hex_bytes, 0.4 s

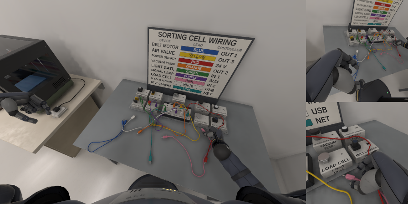R 347 668 303, -28 79 55, 89 0 45, 10, tips 15 29 124, 15 65 126, 7 44 74, -10 40 66, -21 39 59. L -411 340 215, 64 65 -41, -35 -22 -91, 17, tips 15 -25 124, 15 -70 126, 6 -43 74, -10 -40 66, -21 -39 60. Base. Head 0 50. Camera 1496, 0 77 64, 100 0 0

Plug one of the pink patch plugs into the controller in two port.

7ED7FE8C3800800800E5A800800800800800800800800800800800800800800800800800800800800800D34800800800800800800800800800800800800800800800800800800800800
